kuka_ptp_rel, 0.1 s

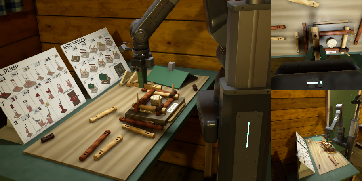R joints -95 26 112 0 42 26, 93 355 165, 0 0 -100, 93 -36 0, 19. Torso joints 443. Base. Camera -1163 256 669, 92 10 -39, 8 -100 -6

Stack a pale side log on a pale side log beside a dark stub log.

PTP_REL {A1 0.00, A2 0.43, A3 0.82, A4 0.09, A5 -1.19, A6 0.29}
GRIP(15.2)
